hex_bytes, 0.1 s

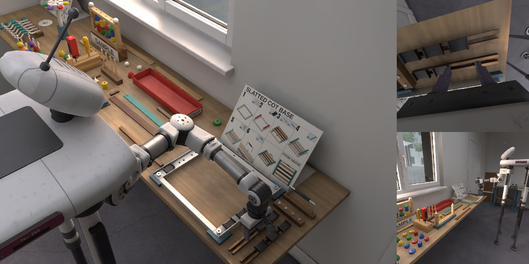R 205 1249 807, 1 100 0, -75 0 -66, 56. Base. Camera 1310, 0 68 73, 100 0 0

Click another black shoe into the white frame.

8B680582B8008008007CD800800800
